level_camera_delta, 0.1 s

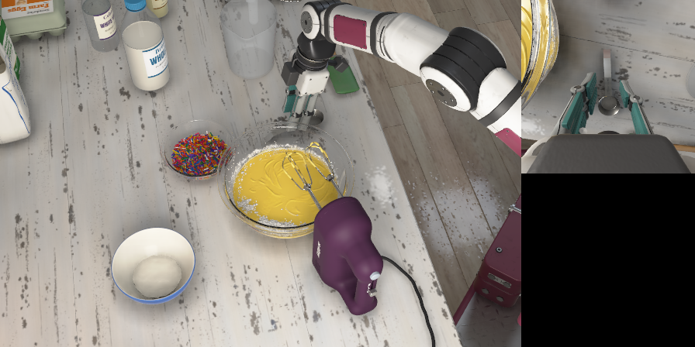R 32 1239 1033, -22 97 -8, -37 0 93, 38. Camera 1293, -2 81 58, 100 3 0

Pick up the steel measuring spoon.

R498525501500499500497
